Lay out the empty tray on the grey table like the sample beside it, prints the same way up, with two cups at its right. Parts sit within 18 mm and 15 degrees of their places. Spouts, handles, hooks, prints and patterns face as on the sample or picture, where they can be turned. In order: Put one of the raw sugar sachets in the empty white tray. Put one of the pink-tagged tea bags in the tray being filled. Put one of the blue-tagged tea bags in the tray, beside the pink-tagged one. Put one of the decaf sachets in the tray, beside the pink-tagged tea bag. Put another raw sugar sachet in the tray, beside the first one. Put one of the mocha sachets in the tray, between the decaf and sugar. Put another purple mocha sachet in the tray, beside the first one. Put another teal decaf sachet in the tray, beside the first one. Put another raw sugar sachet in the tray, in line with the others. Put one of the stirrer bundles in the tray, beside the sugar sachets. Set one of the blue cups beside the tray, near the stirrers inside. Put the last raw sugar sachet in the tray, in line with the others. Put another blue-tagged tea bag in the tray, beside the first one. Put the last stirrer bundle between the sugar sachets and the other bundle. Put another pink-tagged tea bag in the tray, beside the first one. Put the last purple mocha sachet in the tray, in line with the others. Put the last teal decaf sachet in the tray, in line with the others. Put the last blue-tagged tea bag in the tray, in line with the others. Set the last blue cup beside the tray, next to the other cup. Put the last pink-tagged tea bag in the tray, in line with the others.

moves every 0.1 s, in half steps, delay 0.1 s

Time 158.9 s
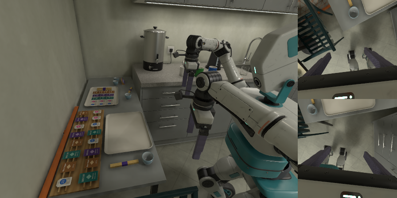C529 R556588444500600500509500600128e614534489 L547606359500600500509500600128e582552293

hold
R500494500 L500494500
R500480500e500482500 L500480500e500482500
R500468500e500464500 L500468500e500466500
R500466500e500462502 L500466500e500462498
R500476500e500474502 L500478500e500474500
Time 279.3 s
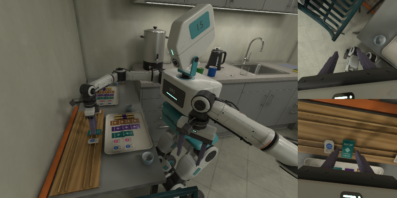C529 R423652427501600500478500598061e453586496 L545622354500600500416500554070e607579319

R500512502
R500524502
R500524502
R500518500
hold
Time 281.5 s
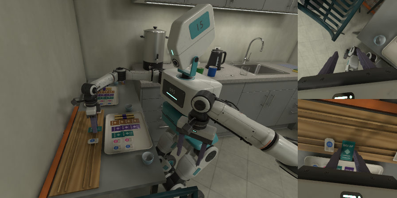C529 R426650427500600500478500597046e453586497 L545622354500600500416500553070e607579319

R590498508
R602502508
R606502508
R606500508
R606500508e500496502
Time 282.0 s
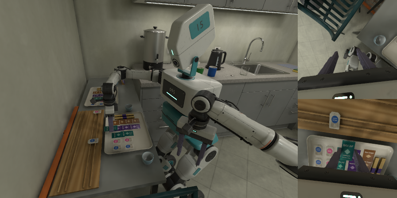C529 R451649429499600500478500598046e453586504 L545622354500600500416500553070e607579319

R606500508e501490496
R606502508e500496488 Le500500500
R602510510e498508482
R592516508e499508476
R564532507e499516480
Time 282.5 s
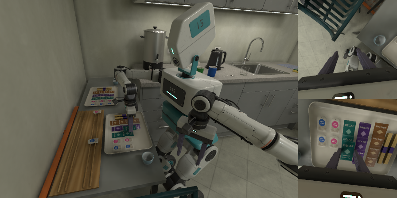C529 R480651431499600500478500598046e453585502 L545622354500600500416500554070e607578319

R530538502e500516488
R512532500e501516496
R502520500500498498504
R500508500
R500504500500500500500
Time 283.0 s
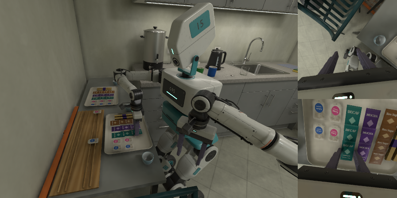C529 R486658432500600500478500597046e453589499 L545622354500600500416500553070e607578319

hold
hold
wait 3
R496478499
R488458496
R458458482
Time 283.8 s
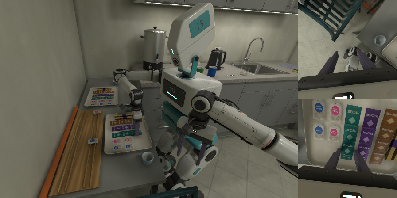C529 R486656432500600500478500598050e453588499 L545622354500600500416500553070e607578319

R425468470
R408482463
R402496462500500500503
R398500460
R399500458
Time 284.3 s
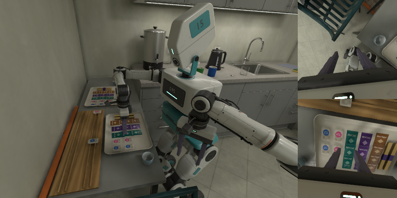C529 R466649424501600500478500598050e453585498 L545622354500600500416500553070e607578319

R399502458
R399502458
R400500460
R406502461
R429510470
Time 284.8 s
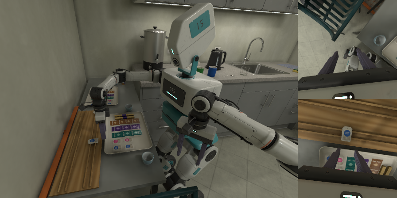C529 R438649413501600500478500598053e454585486 L545622354500600500416500553070e607578319

R454516482
R477512491499498504500
hold
hold
hold
